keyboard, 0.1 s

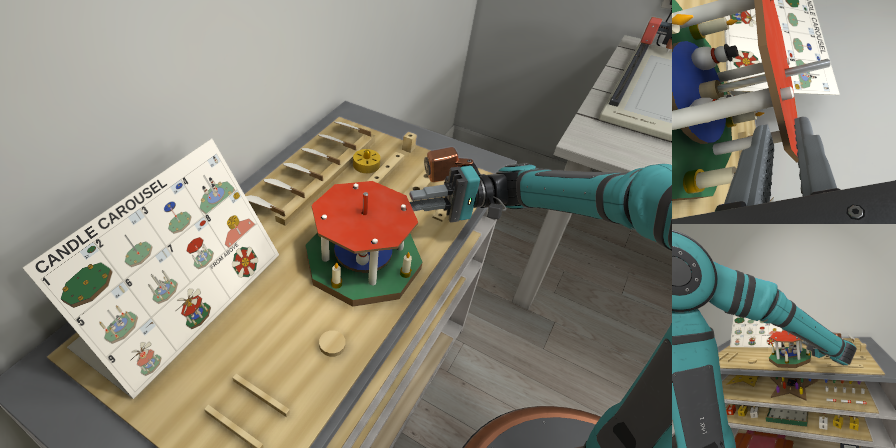R 165 692 779, -98 1 -20, -1 -100 0, 18. Base. Camera 834, 0 70 72, 100 0 0

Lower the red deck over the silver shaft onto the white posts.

> d5 r7 q1 l2 z22
